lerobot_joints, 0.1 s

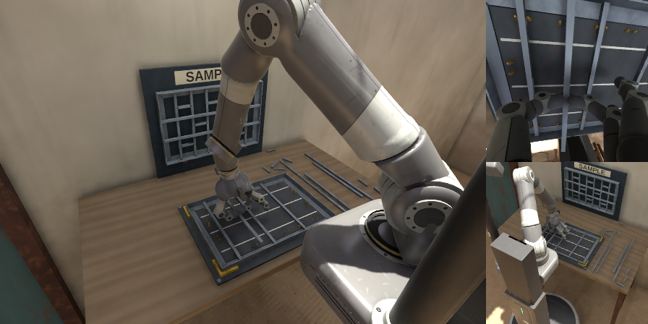R joints -45 42 -24 118 6 35 91, 471 141 53, -4 -18 -98, 4 -98 18, 3, tips 0 -16 157, 30 94 176, 0 11 160, -30 95 176. Torso joints 809. Base. Camera -110 457 680, 74 -41 -53, -47 -88 3
{"j1.pos": -45.1, "j2.pos": 41.7, "j3.pos": -24.1, "j4.pos": 118.3, "j5.pos": 6.4, "j6.pos": 34.8, "j7.pos": 91.1, "grip.pos": 2, "thumb_x.pos": 0.0, "thumb_y.pos": -15.6, "thumb_z.pos": 156.9, "index_x.pos": 30.3, "index_y.pos": 94.2, "index_z.pos": 176.4, "middle_x.pos": 0.0, "middle_y.pos": 10.8, "middle_z.pos": 159.8, "ring_x.pos": -30.3, "ring_y.pos": 94.9, "ring_z.pos": 175.9, "t1.pos": 808.9, "forward.pos": 0.0, "left.pos": 0.0, "turn_left.pos": 0.0}

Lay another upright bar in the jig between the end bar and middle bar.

{"j1.pos": -45.0, "j2.pos": 41.8, "j3.pos": -23.9, "j4.pos": 118.4, "j5.pos": 6.7, "j6.pos": 34.2, "j7.pos": 91.2, "grip.pos": 0, "thumb_x.pos": 0.0, "thumb_y.pos": -1.8, "thumb_z.pos": 148.6, "index_x.pos": 30.3, "index_y.pos": 94.1, "index_z.pos": 176.4, "middle_x.pos": 0.0, "middle_y.pos": -11.2, "middle_z.pos": 144.1, "ring_x.pos": -30.3, "ring_y.pos": 94.5, "ring_z.pos": 176.0, "t1.pos": 809.0, "forward.pos": -0.1, "left.pos": 0.0, "turn_left.pos": 0.0}
